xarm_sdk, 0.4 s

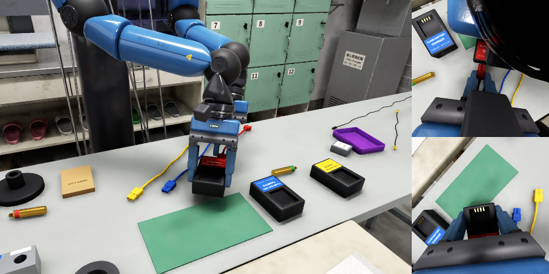R 523 16 861, 29 -28 -91, -70 -72 0, 65. L 450 102 859, 34 -33 -88, -70 -72 0, 19. Base. Camera 927 -276 1225, -72 50 -48, 55 83 3
right.set_servo_cartesian([523.2, 16.0, 860.6, 179.9, -24.0, -44.0])
right.set_gripper_position(584)
left.set_servo_cartesian([450.3, 101.8, 859.0, 180.0, -27.8, -44.1])
left.set_gripper_position(168)
base.move(0.0, 0.0, 0.0)

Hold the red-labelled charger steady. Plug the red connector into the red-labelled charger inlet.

right.set_servo_cartesian([521.5, 15.9, 860.6, 179.8, -23.8, -44.0])
right.set_gripper_position(494)
left.set_servo_cartesian([456.5, 101.8, 859.0, 180.2, -28.4, -44.3])
left.set_gripper_position(1)
base.move(-0.1, 0.1, 0.0)
